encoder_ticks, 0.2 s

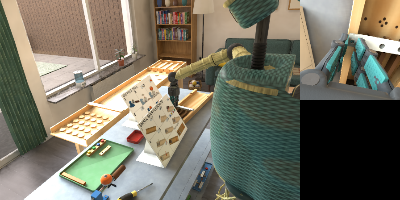R joints 96 67 59 87 95 65 117, 727 -582 64, 0 1 -100, -99 15 0, 17. Torso joints 776. Base. Camera -88 845 928, 53 -72 -44, -82 -56 -8
3143,2809,2715,3040,3123,2782,3377,17,776,0,0,2048

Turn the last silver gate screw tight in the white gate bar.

3146,2818,2713,3048,3125,2781,3091,17,776,0,0,2048
